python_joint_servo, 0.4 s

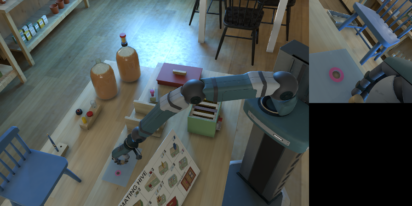R joints 32 83 59 1 0, 664 -363 823, 0 0 -100, 85 -53 0, 13, tips 15 31 124, 21 59 126, 4 60 125. Torso joints 796. Base. Camera 852 394 2065, -33 -59 -74, -82 56 -8
arm.servo_j([0.563, 1.441, 1.032, 0.023, -0.001])
arm.gripper.move(0.013)
arm.move_thumb(0.015, 0.031, 0.124)
arm.move_index(0.021, 0.059, 0.126)
arm.move_middle(0.004, 0.060, 0.125)
torso.move(0.796)
base.move(0.000, 0.000, 0.000)

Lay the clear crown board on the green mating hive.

arm.servo_j([0.592, 1.234, 1.273, -0.015, 0.000])
arm.gripper.move(0.000)
arm.move_thumb(0.017, 0.052, 0.117)
arm.move_index(0.020, 0.044, 0.120)
arm.move_middle(0.005, 0.054, 0.123)
